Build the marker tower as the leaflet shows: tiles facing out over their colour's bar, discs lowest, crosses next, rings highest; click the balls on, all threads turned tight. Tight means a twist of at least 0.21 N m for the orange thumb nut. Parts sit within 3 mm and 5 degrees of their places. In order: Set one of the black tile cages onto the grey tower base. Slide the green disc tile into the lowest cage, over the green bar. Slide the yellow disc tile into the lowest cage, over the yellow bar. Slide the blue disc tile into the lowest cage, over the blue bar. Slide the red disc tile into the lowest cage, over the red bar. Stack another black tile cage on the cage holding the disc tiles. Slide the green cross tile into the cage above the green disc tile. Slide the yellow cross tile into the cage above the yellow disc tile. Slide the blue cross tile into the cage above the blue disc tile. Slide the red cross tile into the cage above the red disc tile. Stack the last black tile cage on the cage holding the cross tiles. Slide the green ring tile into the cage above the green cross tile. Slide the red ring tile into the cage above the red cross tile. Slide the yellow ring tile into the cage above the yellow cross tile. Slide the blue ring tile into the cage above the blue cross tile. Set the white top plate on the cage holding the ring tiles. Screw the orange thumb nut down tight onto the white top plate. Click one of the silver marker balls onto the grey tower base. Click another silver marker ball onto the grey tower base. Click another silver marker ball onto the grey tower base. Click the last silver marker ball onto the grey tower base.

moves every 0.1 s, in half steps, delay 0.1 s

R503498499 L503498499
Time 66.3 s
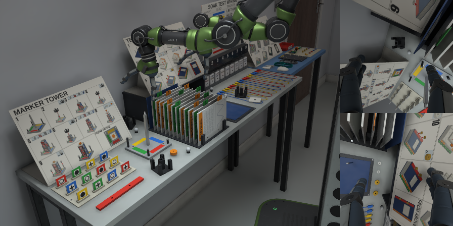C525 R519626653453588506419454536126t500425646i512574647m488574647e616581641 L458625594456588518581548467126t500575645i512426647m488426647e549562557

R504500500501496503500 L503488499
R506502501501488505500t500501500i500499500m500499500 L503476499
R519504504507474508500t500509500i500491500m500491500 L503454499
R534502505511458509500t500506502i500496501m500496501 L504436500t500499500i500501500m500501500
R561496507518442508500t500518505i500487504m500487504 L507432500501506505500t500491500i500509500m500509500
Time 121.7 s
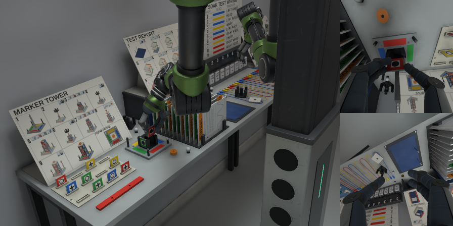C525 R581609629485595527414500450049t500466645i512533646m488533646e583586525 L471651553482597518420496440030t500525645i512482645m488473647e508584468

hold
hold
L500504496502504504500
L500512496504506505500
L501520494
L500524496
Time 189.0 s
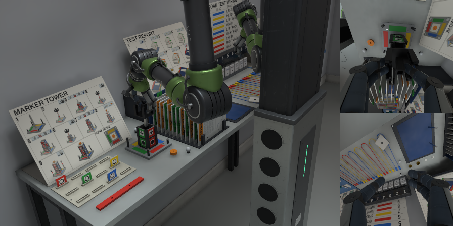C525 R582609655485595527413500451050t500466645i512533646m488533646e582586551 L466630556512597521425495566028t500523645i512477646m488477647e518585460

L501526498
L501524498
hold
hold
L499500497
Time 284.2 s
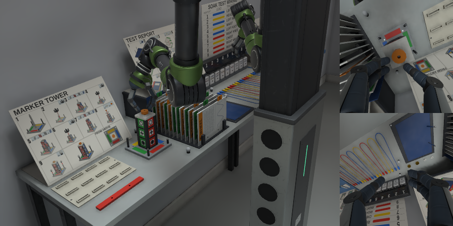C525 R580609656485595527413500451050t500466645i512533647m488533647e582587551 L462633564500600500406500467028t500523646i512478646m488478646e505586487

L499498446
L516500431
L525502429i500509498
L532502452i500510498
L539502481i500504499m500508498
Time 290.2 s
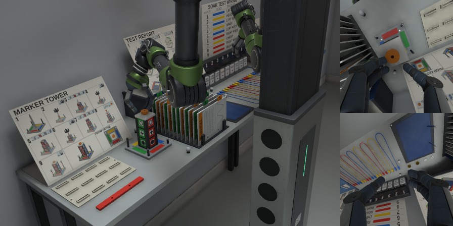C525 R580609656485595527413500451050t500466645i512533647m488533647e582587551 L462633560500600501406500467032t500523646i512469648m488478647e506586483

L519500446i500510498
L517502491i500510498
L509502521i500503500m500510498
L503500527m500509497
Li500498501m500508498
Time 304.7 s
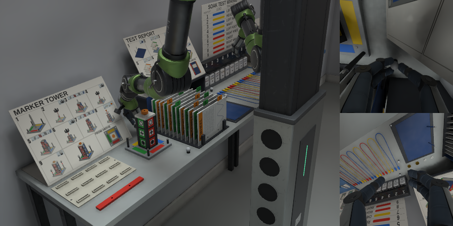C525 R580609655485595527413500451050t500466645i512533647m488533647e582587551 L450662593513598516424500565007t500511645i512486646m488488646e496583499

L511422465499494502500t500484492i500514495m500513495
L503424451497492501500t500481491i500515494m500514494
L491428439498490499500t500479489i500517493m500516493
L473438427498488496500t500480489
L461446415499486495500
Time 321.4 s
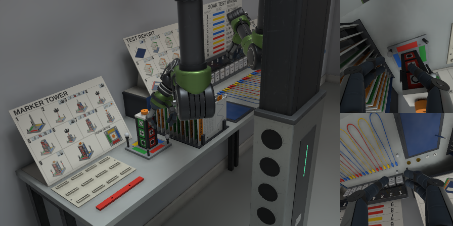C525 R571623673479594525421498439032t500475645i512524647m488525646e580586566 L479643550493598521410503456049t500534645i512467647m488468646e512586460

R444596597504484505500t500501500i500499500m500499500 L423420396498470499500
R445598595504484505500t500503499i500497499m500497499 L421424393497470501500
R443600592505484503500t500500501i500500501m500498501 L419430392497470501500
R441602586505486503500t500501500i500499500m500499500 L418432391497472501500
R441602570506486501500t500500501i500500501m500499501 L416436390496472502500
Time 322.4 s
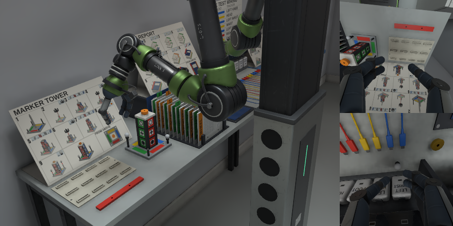C525 R548662705472593524435500424028t500477646i512522647m488522647e571577600 L443613504486598514438503422050t500534645i512467647m488468646e529584462

L419464373499470509500
L423472373501470510500
L432486378502470513500
L443496391502472513500
L462510418503476511500
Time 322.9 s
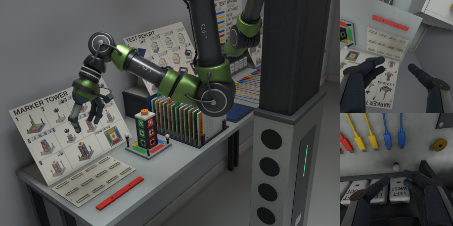C525 R548663704472593525435500424027t500477646i512522647m488522647e571577600 L426607477477597512457501410050t500534645i512467647m488468646e525586472

L480516447503484511500
L493514473500490507500
L498508487
hold
L499500497500500500500
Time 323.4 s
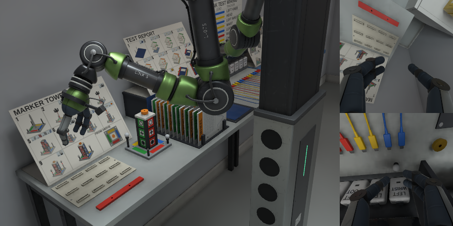C525 R548663704472593525435500424027t500477646i512522647m488522647e571577600 L422609468471595511466500406050t500534645i512467647m488468646e525585474

hold
hold
R502506497
R504516498 L502500497
R505530499
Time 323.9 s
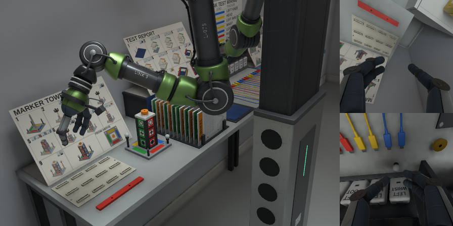C525 R548664704472593525435500424027t500477646i512522647m488522647e571576601 L422609469471595511466500406050t500534645i512467647m488468646e525585474

R503538499
R501534498
R499524497
L501500498
Rt500505500i500495500m500495500
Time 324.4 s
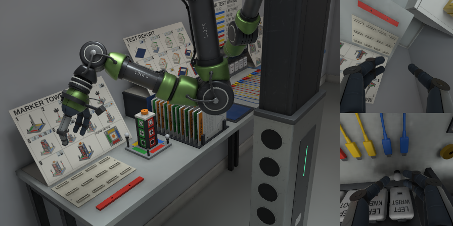C525 R548671704472593525435500424027t500477646i512522647m488522647e570573606 L422609469471595511466500406050t500534645i512467647m488468646e525585474

Ri500494500
R502498497t500505500i500494500m500494500
Rt500505500i500494500m500494500
Rt500505500i500494500m500494500
Rt500505500i500494500m500494500
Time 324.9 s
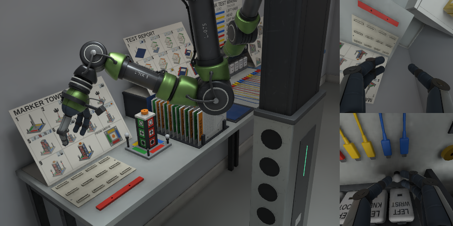C525 R548671704472593525435500424014t500484646i512515647m488515647e570573606 L422609469471595511466500406050t500534645i512467647m488468646e525585474

Rt500501500i500498500m500494500
Ri500499499m500494500
Rt500503499i500496498m500498499
Rt500512495i500490496m500494497
Rt500519491i500485494m500489494
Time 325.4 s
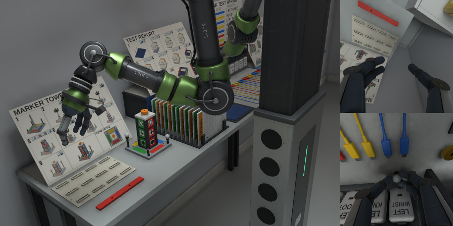C525 R548671704472593525435501424010t500484646i512513647m488510647e570573606 L422609469471595511466500406050t500534645i512467647m488468646e525585474

Rt500519491i500485494m500488494
R501496498i500484494
R501484498
R504468498499502502500i500483493
R513446494502508508500i500482492
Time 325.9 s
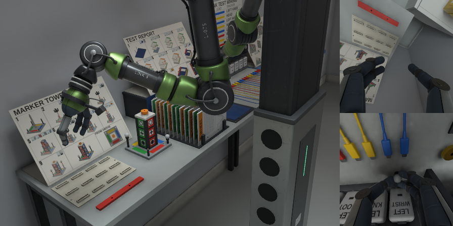C525 R548670704472593525435500424006t500488644i512513647m488508646e570574604 L422609469471595511466500406050t500534645i512467647m488468646e525585474

R526430487505518515500t500517492i500481492
R534410469508532526500t500518491i500480491m500489495
R532394449511544534500t500520490i500479490m500487494
R516386424509556540500t500521490i500478490m500486494
R492388405506562542500
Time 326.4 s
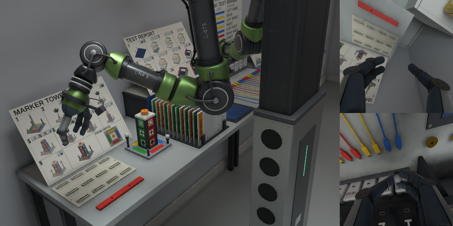C525 R553652699464586536421492439005t500488644i512513647m488508645e577584582 L422609469471595511466500406050t500534645i512467647m488468646e525585474

R467400393501564542500
R446412389498564540500
R431426387494562538500
R419436387490558538500
R412446388488556537500
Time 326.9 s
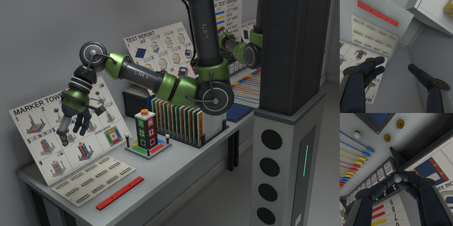C525 R544632676462574555408466482005t500488644i512513647m488507645e580587560 L422609468471595511466500406050t500534645i512467647m488468646e525585474

R410452388486554536500
R406456386485552535500i500477489m500488494
R405458388484550537500
R403464387481548537500
R403468387479548536500
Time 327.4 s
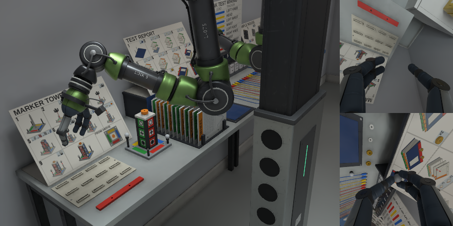C525 R523621651466570563421442522004t500489644i512513647m488507645e584587556 L422609468471595511466500406050t500534645i512467647m488468646e525585474

R402476386477546535500
R400482385476546534500
R400490385471544534500
R401496383470544531500
R400500385468544528500
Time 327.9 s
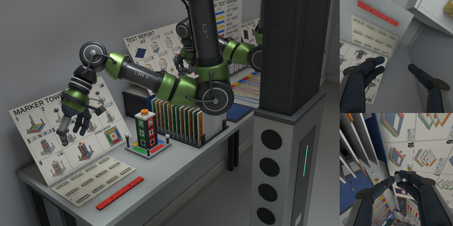C525 R501617626470572562452432556004t500489644i512513647m488507645e580587559 L422609468471595511466500406050t500534645i512467647m488468646e525585474

R400500385464544523500
R399500387458546517500
R399500387455546511500
R399504387449550501500
R401512388444554493500
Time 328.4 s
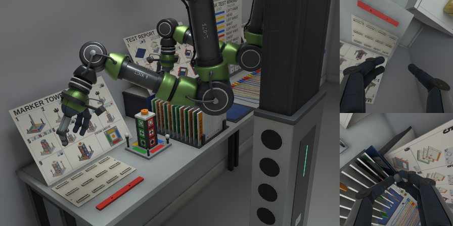C525 R479617601479585549486448584004t500489644i512513647m488507645e565585564 L422609468471595511466500406050t500534645i512467647m488468646e525585474

R406532395440558484500
R416558408439562474500i500476488
R437588429440562463500
R460608449444558457500
R486610471453548457500
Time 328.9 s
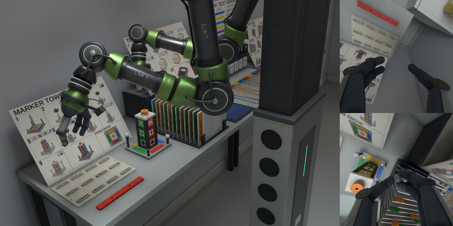C525 R461629580510599511523487597004t500489644i512513647m488507645e541577570 L422610468471595511466500406050t500534645i512467647m488468646e525585474

R504600489465536464500
R514576499476524473500
R517552503485516482500
R513526501
R509512501
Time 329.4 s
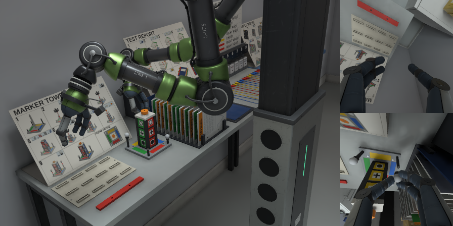C525 R462648578533593485543500591004t500489644i512513647m488507645e529569576 L422609468471595511466500406050t500534645i512467647m488468646e525585474

hold
hold
Rm500489495
hold
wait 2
R503498502
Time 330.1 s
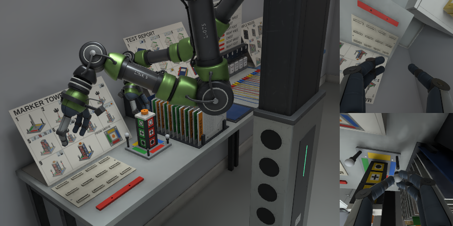C525 R463649578533593484543500590004t500489644i512513647m488507645e529569576 L422610468471595511466500406050t500534645i512467647m488468646e525585474

hold
hold
hold
Rt500519491i500475487
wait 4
R504504500501500503500
R505508499502498504500
R507514500501498505500
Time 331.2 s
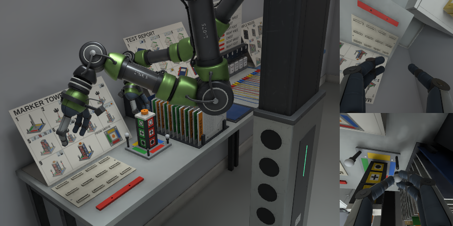C525 R463649578533593484543500590004t500488644i512513647m488507645e530570576 L422610468471595511466500406050t500534645i512467647m488468646e525585474

R507514500501498505500
R507514500
R504512500
R503512499
R503512499
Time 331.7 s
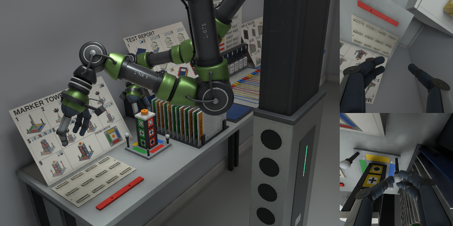C525 R463652578531594485542500591004t500488644i512513647m488507645e531570576 L422609468471595511466500406050t500534645i512467647m488468646e525585474

R504512498
R504512498
R505514499
R505518499
hold
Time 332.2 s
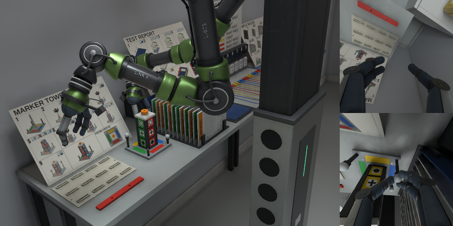C525 R463654578530594485542500591004t500488644i512513647m488507645e530569576 L422609468471595511466500406050t500534645i512467647m488468646e525585474

Rt500521489i500479491m500486493
hold
hold
R505508499
R504500500
R504494500
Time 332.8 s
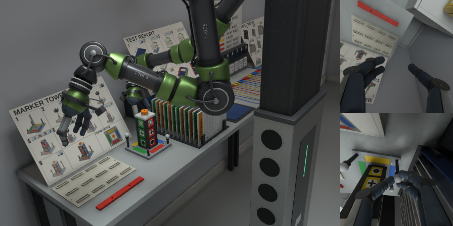C525 R463654578530594486542500591004t500489644i512513647m488507645e530570576 L422610468471595511466500406050t500534645i512467647m488468646e525586474

R503488499
R503488499
hold
hold
Rt500516493i500483493m500490495
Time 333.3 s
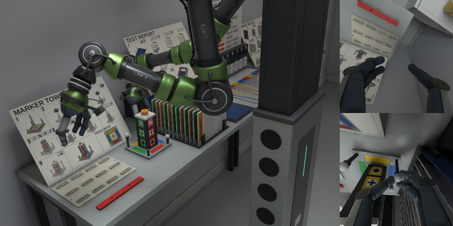C525 R463653578531594485542500591004t500489644i512514647m488506645e531571576 L421610468471595511466500406050t500534645i512467647m488468646e525586474

Rt500505498i500494498m500497499
Rt500499500i500501500m500501500
Rt500498500i500502500m500503500
Rt500496500i500503499m500504500
Rt500495500i500503499m500505500
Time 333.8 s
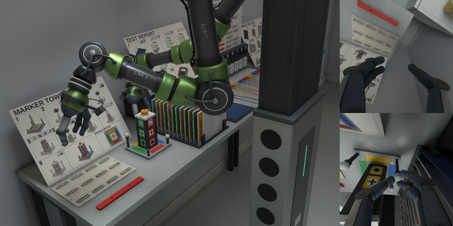C525 R463652578530594485542501591008t500488644i512517648m488508645e531570576 L422609468471595511466500406050t500534645i512467647m488468646e525585474

Rt500494501i500505499m500510501
Rt500495501i500504499m500509501
Rt500496501i500502499
Ri500500499
R504496500t500498500i500499500m500502500
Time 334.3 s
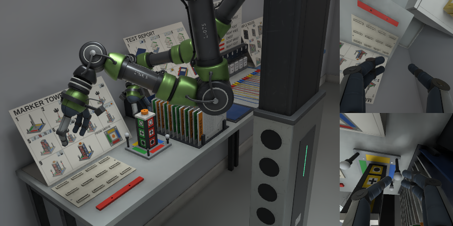C525 R463652578531594485542500591022t500481645i512521647m488518646e531570576 L422610468471595511466500406050t500534645i512467647m488468646e525585474

R504484500
R503466499502500501500t500497500i500501500m500503500
R496438495510498503500
R491412492518496508500
R497388498530490512500i500501500
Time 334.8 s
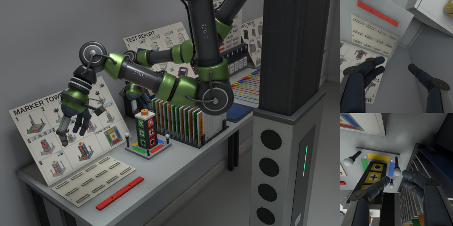C525 R463645578529595489542498591027t500477645i512521646m488521646e535573573 L422609468471595511466500406050t500534645i512467647m488468646e525585474

R507374511539486516500
R536382534545480519500
R562402556546476520500
R588432580546474520500
R604456596546472517500
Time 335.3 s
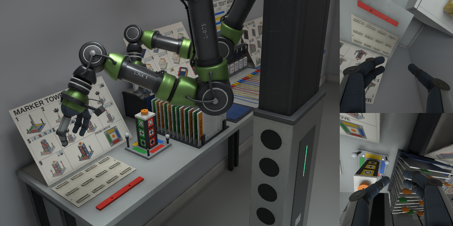C525 R468621584515597521531475592028t500477645i512522646m488522647e550581567 L422610468471595511466501406050t500534645i512467647m488468646e525585474

R613474604543472513500
R617486606541472509500
R618492604539472504500
R616494603535472499500
R615494605533472496500
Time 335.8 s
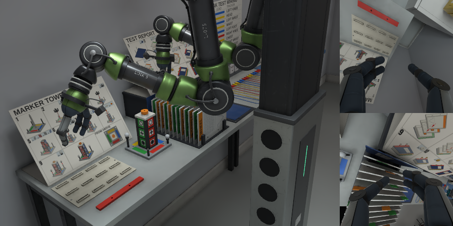C525 R492616608498586551516450585028t500477645i512522646m488522647e573586562 L422609468471595511465500406050t500534645i512467647m488468646e525585474

R615498605527474493500
R616504608524474486500
R614514607518474480500
R613526604512474475500
R612538603507472472500
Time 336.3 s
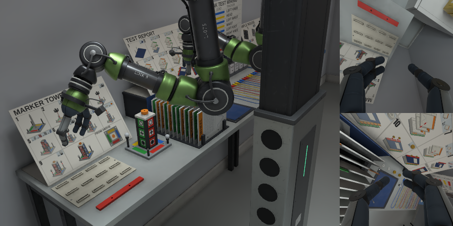C525 R517617632493576564494436576028t500477645i512522646m488522647e584587556 L422609468471595511466500406050t500534645i512467647m488468646e525585474

R610548602502472469500
R606556600497474466500
R604566596490474462500
R600574594482474460500
R597580592475472458500
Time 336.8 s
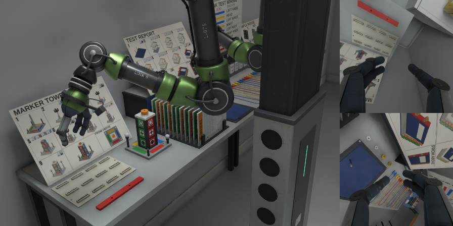C525 R540628654498579561463442573028t500477645i512522646m488522647e579587562 L422609468471595511465500406050t500534645i512467647m488468646e525585474

R593586590472472456500
R588596583466470455500
R579604575463470456500
R563604559461472459500
R545598542464476466500
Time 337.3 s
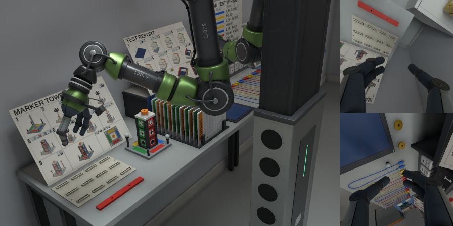C525 R559649672514590542434477571028t500477645i512522646m488522647e571583584 L422609469471595511465500406050t500534645i512467647m488468646e525585474

R527576522473482475500
R513552510480488482500
R506526501
R503510499496496495500
hold
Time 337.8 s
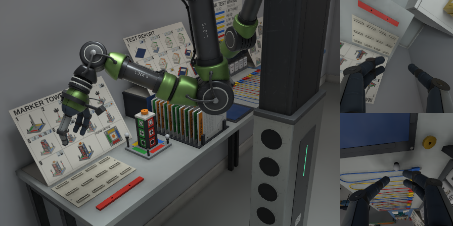C525 R564663676525593529425500566028t500477645i512522646m488522647e566577598 L422609469471595511465500406050t500534645i512467647m488468646e525585474

hold
hold
hold
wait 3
R500498496
hold
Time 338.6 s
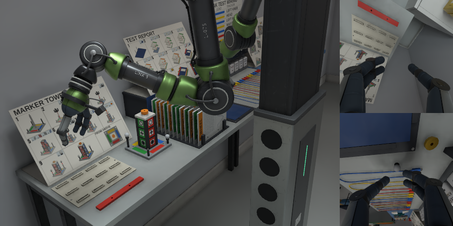C525 R564663676525593528424500565028t500477645i512522646m488522647e566577598 L422609469471595511466500406050t500534645i512467647m488468646e525585474

hold
hold
R499508497
R500518496
R500530496
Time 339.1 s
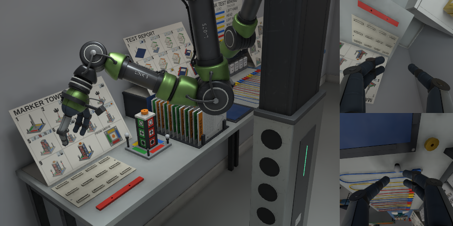C525 R564664676525593528424500565028t500477645i512522646m488522647e565576599 L422609469471595511466500406050t500534645i512467647m488468646e525585474

R501538498
R501534498
R501524498
hold
R501504498t500504500i500496500m500496500
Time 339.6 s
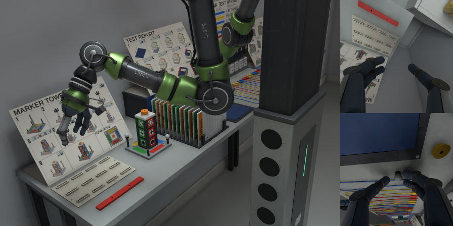C525 R564671676525593528424500565028t500477645i512522646m488522647e564574603 L422609469471595511466500406050t500534645i512467647m488468646e525585474

Ri500495500m500495500
R501498498t500504500
Rt500504500i500495500m500495500
Rt500504500i500495500m500495500
Rt500504500i500495500m500495500
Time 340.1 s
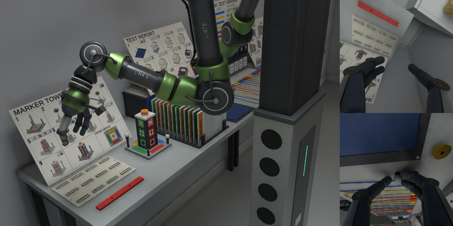C525 R564671676525593528424500565016t500483645i512515647m488516647e563574603 L422609469471595511466500406050t500534645i512467647m488468646e525585474

Rt500504500i500495500m500495500
Rt500504500i500495500m500495500
Rt500499500i500495500m500498500
Rt500508496i500494497m500494497
Rt500516492i500488494m500488494
Rt500524488i500484492m500483492
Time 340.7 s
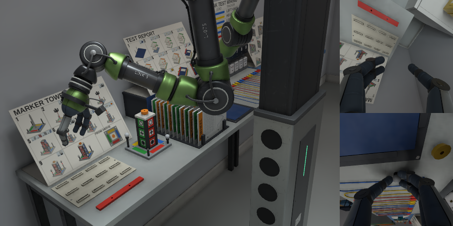C525 R564671676525593528424500565009t500485645i512511647m488511646e563574603 L422609468471595511466500406050t500534645i512467647m488468646e525585474

R501496498
R501484498t500520490
R499468497
R497440494501492503500
R492416486499482506500
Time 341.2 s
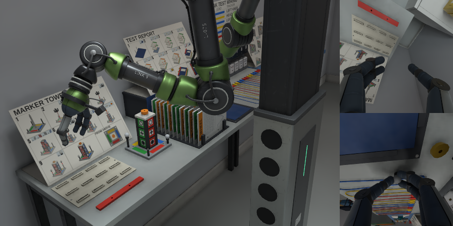C525 R563668676525593528424500565006t500487644i512510646m488511646e565576599 L422609469471595511466500406050t500534645i512467647m488468646e525585474

R480396466499468509500
R466386446499460509500
R452388422500454507500
R443396410502452508500
R435408400504452509500
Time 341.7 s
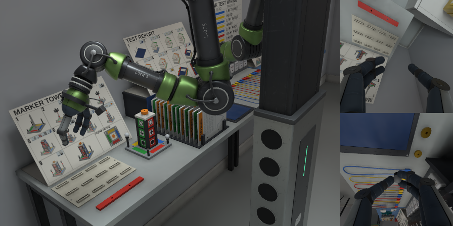C525 R556645666511594533410495543006t500487644i512510646m488511646e573585575 L422609468471595511466500406050t500534645i512467647m488468646e525585474

R432416397504450509500
R430424393506450510500
R430430389506450510500
R428438385506450510500
R426444384507450511500
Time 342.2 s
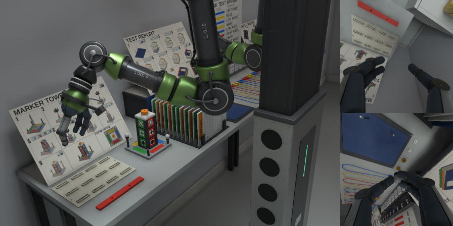C525 R541628643491592537401487507006t500487644i512510646m488511646e583587556 L422609468471595511466500406050t500534645i512467647m488468646e525585474

R422452382507450511500
R422458379506452510500
R422466379506452510500t500519491i500484492
R422472379506452510500
R421480376507452508500
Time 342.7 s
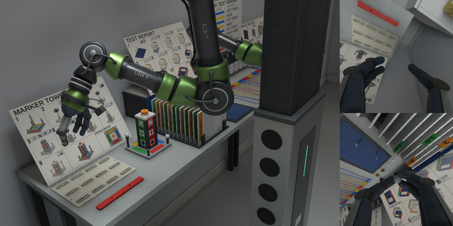C525 R523618617471589535406482470006t500487644i512510646m488511646e596585551 L422609468471595511466500406050t500534645i512467647m488468646e525585474

R419486375507454508500
R419494375507454508500
R419500375505456507500
R420508374506456506500
R421514372505458503500
